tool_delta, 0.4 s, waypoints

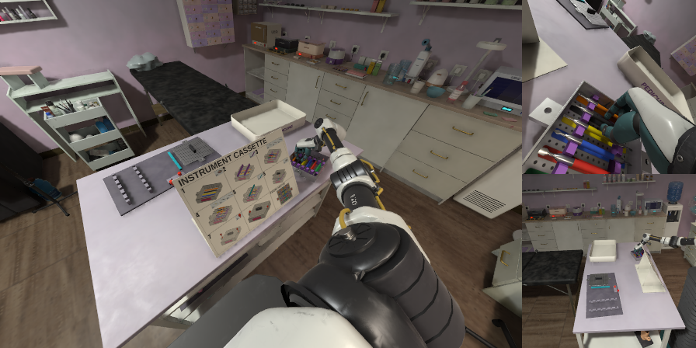R 211 596 679, -5 100 3, -80 -5 60, 3, tips 15 33 124, 16 59 126, 7 45 65, -10 41 58, -22 41 52. Base. Head -40 45. Camera 624, 1 73 69, 100 -2 0

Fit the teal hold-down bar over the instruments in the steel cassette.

R500502470500500500501t500500500i499501500m500499503r500500502l500499502 B500500500
